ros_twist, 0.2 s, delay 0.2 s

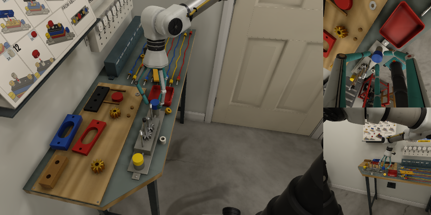R 482 -279 67, 0 26 -97, -99 -14 -4, 47, tips 0 -30 199, 26 15 200, -26 15 200. Base. Camera 314 303 663, 17 -67 -72, -98 -21 -3

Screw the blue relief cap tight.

twist: {linear: {x: 0.001, y: -0.002, z: 0.000}, angular: {x: 0.01, y: -0.01, z: 0.03}}
gripper: {position: 0.047}
thumb: {thumb_x: 0.000, thumb_y: 0.000, thumb_z: 0.000}
index: {index_x: 0.000, index_y: 0.000, index_z: 0.000}
middle: {middle_x: 0.000, middle_y: 0.000, middle_z: 0.000}
cmd_vel: {linear: {x: 0.000, y: 0.000}, angular: {z: 0.00}}
